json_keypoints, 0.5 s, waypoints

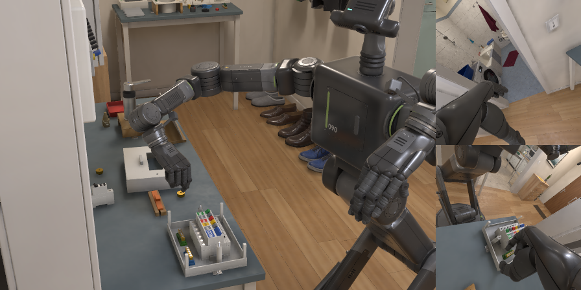R 452 -255 130, 0 -1 -100, -37 93 0, 14, tips 16 26 123, 16 66 124, 6 44 73, -10 40 65, -21 39 59. L 410 445 446, 0 0 -100, -100 0 0, 96, tips 15 12 123, 21 -106 124, 4 -106 125, -13 -107 122, -28 -104 102. Base. Camera 1105 1034 991, -47 -76 -45, -86 52 1
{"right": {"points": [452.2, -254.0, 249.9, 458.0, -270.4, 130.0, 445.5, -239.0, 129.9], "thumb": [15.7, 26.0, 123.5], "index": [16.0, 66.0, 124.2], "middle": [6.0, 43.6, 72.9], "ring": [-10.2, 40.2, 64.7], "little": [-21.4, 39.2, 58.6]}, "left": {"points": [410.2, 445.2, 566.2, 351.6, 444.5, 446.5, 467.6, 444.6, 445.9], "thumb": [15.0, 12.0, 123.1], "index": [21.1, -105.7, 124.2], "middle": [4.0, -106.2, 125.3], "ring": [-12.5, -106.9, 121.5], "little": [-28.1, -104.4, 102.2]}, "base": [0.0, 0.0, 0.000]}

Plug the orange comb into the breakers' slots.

{"right": {"points": [458.8, -377.8, 214.8, 454.0, -398.3, 94.9, 463.5, -358.3, 94.7], "thumb": [15.2, 21.5, 124.6], "index": [15.3, 71.9, 125.2], "middle": [6.4, 43.9, 74.6], "ring": [-9.8, 40.4, 66.2], "little": [-20.6, 39.1, 59.2]}, "left": {"points": [408.7, 443.8, 567.1, 350.6, 443.7, 447.1, 466.6, 443.7, 447.1]}, "base": [0.2, -0.5, 0.000]}
